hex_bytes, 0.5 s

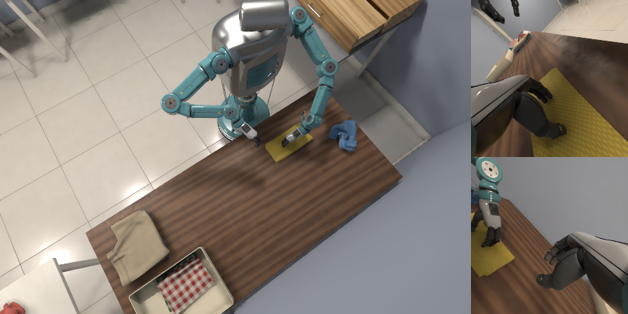R 101 1294 481, 25 94 -23, 68 -34 -65, 33, tips 15 23 124, 21 70 126, 4 71 125. L 330 1468 549, -1 100 0, 83 1 56, 62, tips 15 -8 124, 21 -85 125, 4 -85 125. Base. Camera 1487, 0 96 29, 100 0 0

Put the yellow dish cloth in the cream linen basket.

800800800800800800A6F8008008008008008008008008007FE80483C8008008005C2800800800800800800800800800800800800
